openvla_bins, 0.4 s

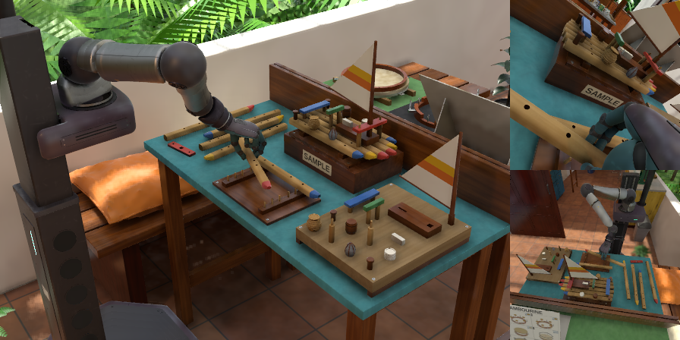R -17 -47 1853, 15 84 52, 95 -26 15, 20, tips 15 30 124, 24 64 125, 6 65 125, -10 43 56, -22 42 51. Base. Camera 986, -3 -86 -50

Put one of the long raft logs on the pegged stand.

161 149 94 127 83 101 13 128 128 128 128 128 128 128 128 128 128 128 128 128 128 128 128 128 128
